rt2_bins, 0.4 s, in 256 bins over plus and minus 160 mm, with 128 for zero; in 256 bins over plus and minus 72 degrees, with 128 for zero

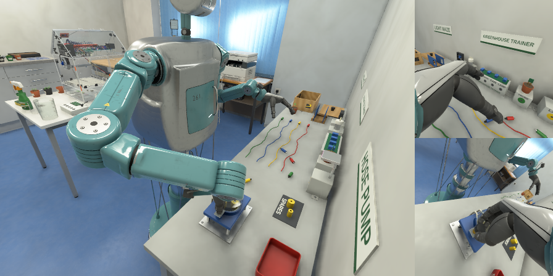R 393 -287 110, 0 1 -100, -43 90 0, 19, tips 14 30 124, 24 65 125, 5 64 125. L 396 342 202, 66 -40 -63, -59 -80 -11, 96, tips 15 12 123, 21 -106 124, 4 -106 125. Base. Camera 572 -658 575, -46 74 -49, 83 55 4

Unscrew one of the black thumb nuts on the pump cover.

0 128 128 128 128 128 211 243 128 128 128 128 128 128 128 128 128 128 128 128 128 128 128 0 128 128 128 128 128 128 128 128 128 128 128 128
